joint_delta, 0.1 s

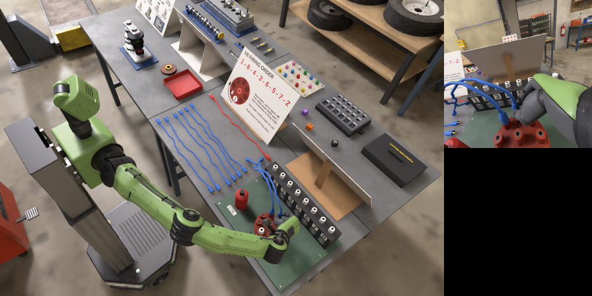R joints -33 100 48 59 147, 459 -620 973, 28 64 -72, 92 -39 1, 2, tips 16 35 124, 16 60 125, 7 45 62, -10 43 56. Torso joints 601. Base. Camera -37 -859 2113, 38 44 -81, 76 -65 0

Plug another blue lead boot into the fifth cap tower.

R499499500500500498t506538479i508462477m500500500r500500500 B500500500
